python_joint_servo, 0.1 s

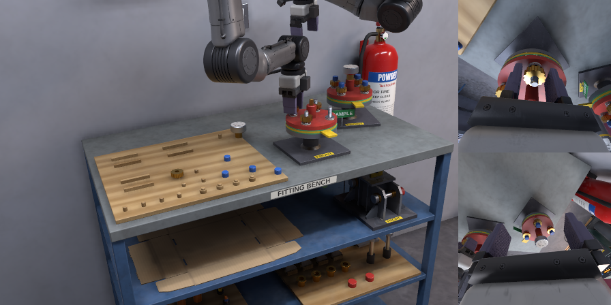R joints 8 22 -22 112 15 -108 0, 417 -243 292, 10 -13 -99, 43 -89 16, 94. L joints -7 4 -57 95 -4 -88 94, 181 -42 134, -1 0 -100, 59 -81 0, 41. Torso joints 716. Base. Camera -942 685 609, 83 -37 -42, -44 -90 -6
right.servo_j([0.142, 0.388, -0.388, 1.954, 0.269, -1.884, 0.007])
right.gripper.move(0.094)
left.servo_j([-0.123, 0.066, -1.002, 1.656, -0.064, -1.538, 1.634])
left.gripper.move(0.041)
torso.move(0.716)
base.move(0.000, 0.000, 0.000)

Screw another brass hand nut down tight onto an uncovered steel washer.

right.servo_j([0.141, 0.389, -0.388, 1.954, 0.268, -1.883, 0.007])
left.servo_j([-0.219, -0.002, -0.879, 1.656, -0.169, -1.515, 1.937])
